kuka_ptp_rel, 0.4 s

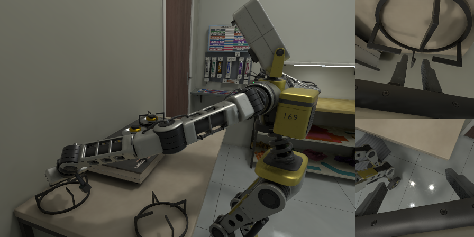R joints 115 116 -93 121 -69 93 -43, 275 -413 233, 28 38 -88, 81 -59 0, 110. L joints 55 69 -63 34 -54 47 -59, 509 677 73, 69 -2 -72, 4 100 0, 26. Torso joints 400. Base. Camera -187 874 517, 61 -73 -32, -77 -64 2

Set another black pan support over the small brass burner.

R: PTP_REL {A1 0.00, A2 -0.04, A3 -0.01, A4 0.01, A5 -0.01, A6 -0.01, A7 0.05}
R: GRIP(110.0)
L: PTP_REL {A1 -0.56, A2 -1.31, A3 0.51, A4 -2.24, A5 0.93, A6 0.07, A7 -1.22}
L: GRIP(49.7)
